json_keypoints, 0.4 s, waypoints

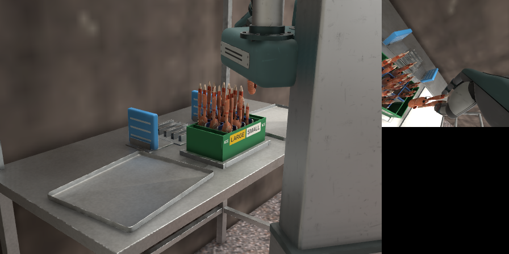R 518 -12 338, 22 -34 -91, 90 44 5, 13, tips 16 27 125, 15 64 125, 7 44 67. Base. Camera -738 449 522, 93 -20 -32, -21 -98 0
{"arm": {"points": [491.1, 29.7, 447.5, 503.2, -18.8, 337.2, 532.3, -4.3, 338.9], "thumb": [15.8, 26.7, 124.5], "index": [15.0, 64.3, 125.5], "middle": [6.8, 44.2, 67.3]}, "base": [0.0, 0.0, 0.000]}

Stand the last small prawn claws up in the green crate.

{"arm": {"points": [508.2, 7.2, 455.5, 512.7, -23.6, 339.2, 532.0, -18.5, 340.3], "thumb": [15.9, 32.0, 123.4], "index": [15.4, 60.0, 124.4], "middle": [6.7, 43.6, 66.7]}, "base": [0.1, 0.0, 0.000]}
